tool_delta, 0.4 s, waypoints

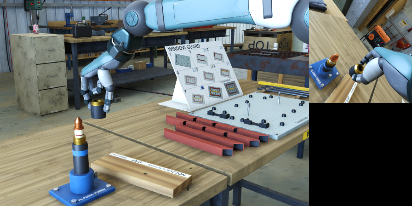R -138 226 836, 0 100 1, -89 0 47, 19, tips 15 22 124, 16 67 126, 6 44 63. Camera 420, 0 25 97, 100 0 0

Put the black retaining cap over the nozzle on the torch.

R580497471500500487485t501512498i502487497m500500500
